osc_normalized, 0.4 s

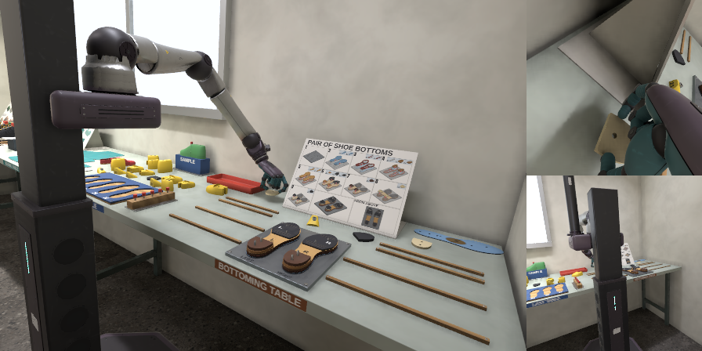R 648 -122 33, 0 1 -100, 17 -99 -1, 30, tips 16 16 108, 16 78 109, 7 45 63, -10 42 57, -22 41 51. Base. Camera -328 -803 378, 78 59 -23, 61 -79 7

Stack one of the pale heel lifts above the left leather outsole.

[-0.371, -0.236, 0.208, -0.006, -0.020, -0.021, 0.69, 0.000, 0.000, 0.000, 0.000, 0.000, 0.000, 0.000, 0.000, 0.000, 0.000, 0.006, 0.000, 0.000, 0.000, 0.000, 0.000, 0.000, 0.000]
